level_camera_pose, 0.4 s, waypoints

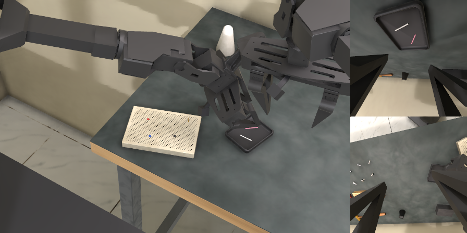R 187 534 492, 11 99 0, -89 10 44, 66. L 163 674 624, 68 73 12, -17 0 98, 59. Camera 732, 2 74 67, 100 -3 0
R547634373511599500411510544066 L541669406568573512483500598059

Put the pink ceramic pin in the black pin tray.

L533655405567573512483500598066
